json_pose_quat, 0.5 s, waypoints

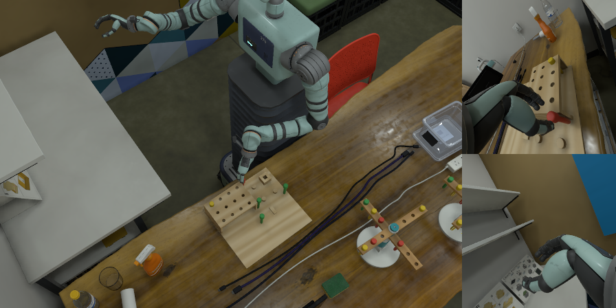R 525 -429 579, 97 -4 -23, -1 -99 15, 42, tips 13 12 104, 18 67 105, 3 67 105. L 333 244 131, 0 0 -100, -81 -59 0, 31, tips 12 -17 105, 18 -61 105, 4 -61 105. Base. Camera 849 931 1809, -28 -41 -87, -80 60 -3
{"right": {"position": [0.525, -0.429, 0.579], "rotation": [0.061, 0.782, 0.045, 0.619], "gripper": 0.042, "thumb": [0.013, 0.012, 0.104], "index": [0.018, 0.067, 0.105], "middle": [0.003, 0.067, 0.105]}, "left": {"position": [0.333, 0.244, 0.131], "rotation": [0.000, -0.892, 0.452, -0.001], "gripper": 0.031, "thumb": [0.012, -0.017, 0.105], "index": [0.018, -0.061, 0.105], "middle": [0.004, -0.061, 0.105]}, "base": [0.000, 0.000, 0.000]}

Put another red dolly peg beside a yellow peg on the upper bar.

{"right": {"rotation": [0.062, 0.781, 0.046, 0.620], "index": [0.017, 0.066, 0.105]}, "left": {"position": [0.336, 0.249, 0.097], "thumb": [0.012, -0.017, 0.104], "index": [0.018, -0.062, 0.105]}}
